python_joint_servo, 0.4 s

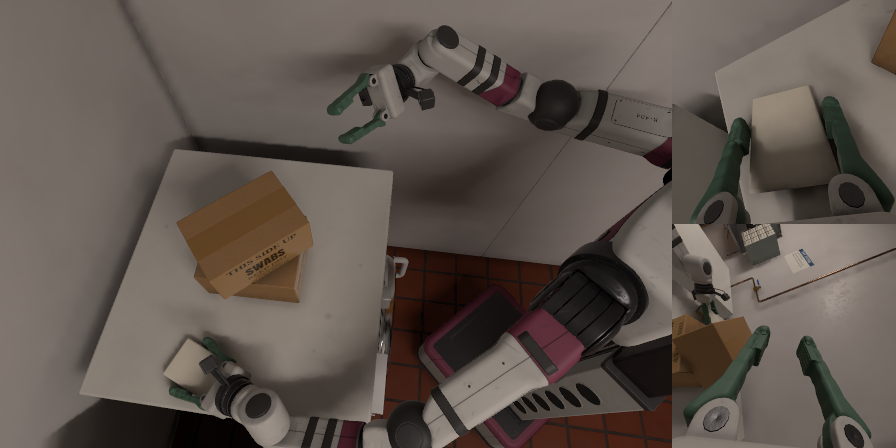R joints 92 -12 34 101 -61 60, 503 288 1180, -18 98 12, 57 0 82, 36. L joints -4 67 42 -40 23 -72, 412 728 868, 80 36 -47, 41 -91 0, 89. Torso joints 678. Camera 141 561 1700, 38 -26 -89, -60 -80 -3
right.servo_j([1.604, -0.217, 0.599, 1.763, -1.071, 1.053])
right.gripper.move(0.036)
left.servo_j([-0.068, 1.174, 0.742, -0.701, 0.398, -1.264])
left.gripper.move(0.089)
torso.move(0.678)

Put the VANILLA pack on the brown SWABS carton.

right.servo_j([1.619, -0.215, 0.569, 1.779, -1.072, 1.034])
left.servo_j([-0.090, 1.205, 0.771, -0.712, 0.394, -1.214])
left.gripper.move(0.072)
